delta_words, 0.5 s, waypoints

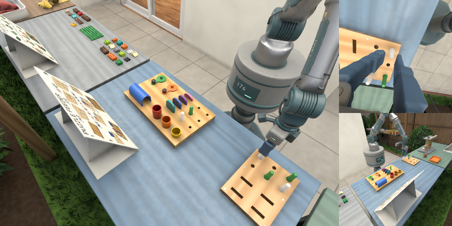R 377 630 352, 5 100 2, 75 -5 66, 27. Base. Camera 729, 1 78 63, 100 -1 0

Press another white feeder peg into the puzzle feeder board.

R right 1 down 43 near 2 tipaway 0 B500500500
